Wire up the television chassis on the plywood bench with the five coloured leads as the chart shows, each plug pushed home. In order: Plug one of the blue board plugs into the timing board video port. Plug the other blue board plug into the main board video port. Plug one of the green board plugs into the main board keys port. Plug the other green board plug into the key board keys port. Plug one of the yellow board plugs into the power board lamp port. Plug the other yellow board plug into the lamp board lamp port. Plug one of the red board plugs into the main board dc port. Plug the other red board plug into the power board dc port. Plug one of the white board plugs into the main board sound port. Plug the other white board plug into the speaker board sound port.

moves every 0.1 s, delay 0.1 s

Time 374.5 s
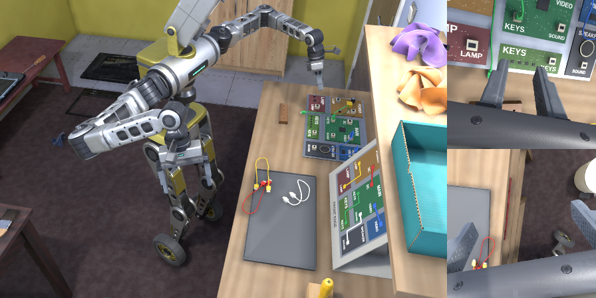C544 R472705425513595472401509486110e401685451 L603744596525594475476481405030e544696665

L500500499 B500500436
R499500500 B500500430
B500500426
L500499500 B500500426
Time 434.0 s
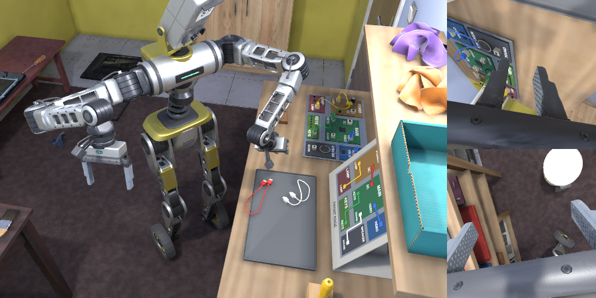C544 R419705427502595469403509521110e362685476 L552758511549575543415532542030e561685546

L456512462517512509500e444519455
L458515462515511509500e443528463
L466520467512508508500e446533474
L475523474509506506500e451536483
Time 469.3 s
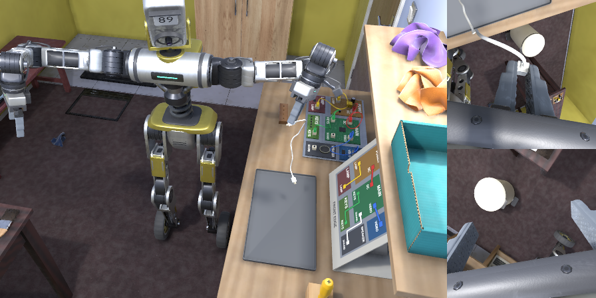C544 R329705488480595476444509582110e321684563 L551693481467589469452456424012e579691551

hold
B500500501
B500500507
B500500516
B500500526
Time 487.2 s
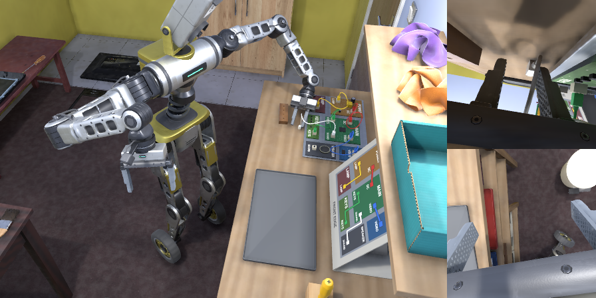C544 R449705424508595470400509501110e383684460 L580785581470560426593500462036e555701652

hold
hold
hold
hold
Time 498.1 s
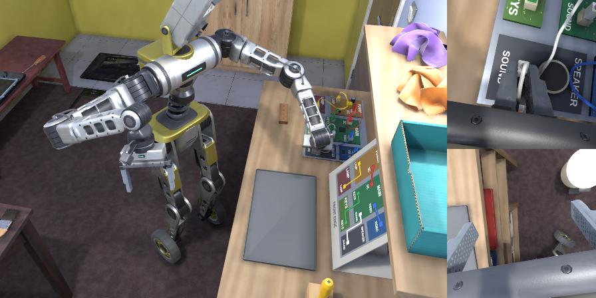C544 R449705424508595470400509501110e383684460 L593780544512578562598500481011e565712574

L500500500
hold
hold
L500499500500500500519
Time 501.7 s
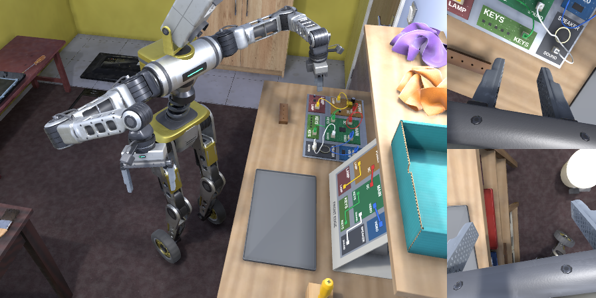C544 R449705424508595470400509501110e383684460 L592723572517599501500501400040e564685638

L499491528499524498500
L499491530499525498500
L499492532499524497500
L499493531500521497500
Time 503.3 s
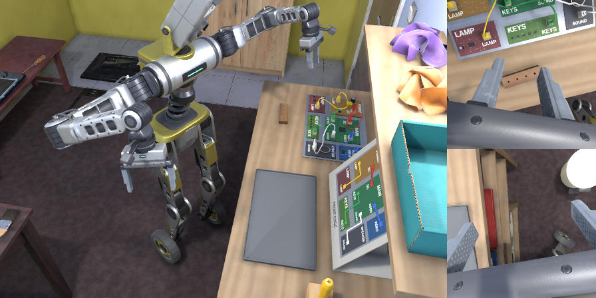C544 R449705424508595470400509501110e383684460 L590716598521597485440500420040e546697661

hold
hold
hold
hold
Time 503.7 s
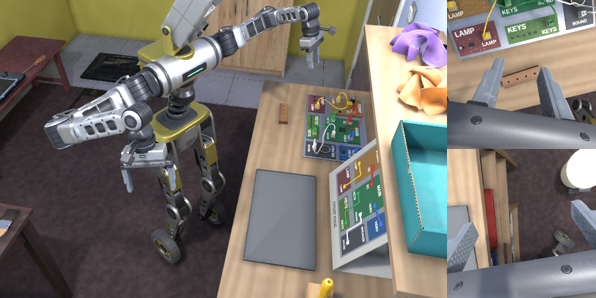C544 R449705424508595470400509501110e383684460 L590716598521597485440500420040e546697661

done
